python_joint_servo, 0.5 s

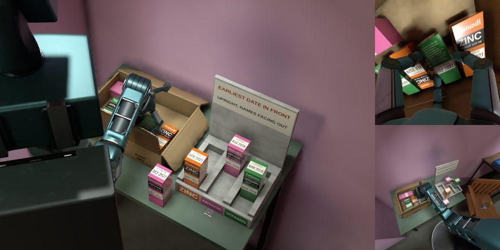R joints 32 14 93 15 -70 158, 468 -215 845, 0 0 -100, -98 19 0, 70, tips 0 -43 153, 37 22 152, -37 21 152. Torso joints 722. Camera -525 -99 2002, 63 -17 -76, -22 -97 3
arm.servo_j([0.564, 0.245, 1.621, 0.253, -1.216, 2.759])
arm.gripper.move(0.070)
arm.move_thumb(0.000, -0.043, 0.153)
arm.move_index(0.037, 0.022, 0.152)
arm.move_middle(-0.037, 0.021, 0.152)
torso.move(0.722)

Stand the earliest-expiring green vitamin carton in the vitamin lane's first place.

arm.servo_j([0.564, 0.241, 1.585, 0.258, -1.179, 2.749])
arm.gripper.move(0.071)
arm.move_index(0.038, 0.022, 0.152)
arm.move_middle(-0.038, 0.021, 0.152)
